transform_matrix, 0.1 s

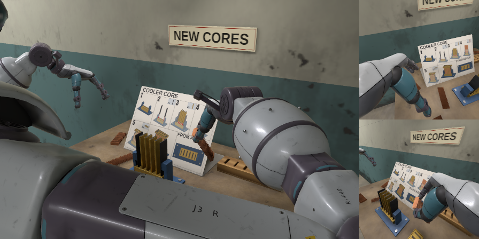R 659 -188 239, -1 52 -86, 92 35 20, 19, tips 20 31 153, 22 85 155, 9 56 78. L 663 334 254, 0 -42 -91, -100 0 0, 119, tips 21 14 152, 30 -130 154, 6 -130 154. Base. Camera -35 -603 612, 76 53 -38, 57 -82 -1
right matrix: -0.402 0.916 -0.009 0.659 0.781 0.348 0.518 -0.188 0.478 0.201 -0.855 0.239; gripper: 0.019; thumb: 0.020 0.031 0.153; index: 0.022 0.085 0.155; middle: 0.009 0.056 0.078
left matrix: -0.006 -1.000 0.001 0.663 -0.907 0.005 -0.420 0.334 0.420 -0.004 -0.907 0.254; gripper: 0.119; thumb: 0.021 0.014 0.152; index: 0.030 -0.130 0.154; middle: 0.006 -0.130 0.154
base: 0.000 0.000 0.000

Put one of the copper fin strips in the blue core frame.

right matrix: -0.300 0.954 -0.028 0.655 0.733 0.249 0.634 -0.159 0.611 0.169 -0.773 0.265; gripper: 0.004; thumb: 0.022 0.049 0.149; index: 0.025 0.068 0.151; middle: 0.009 0.056 0.079
left thumb: 0.021 0.013 0.152
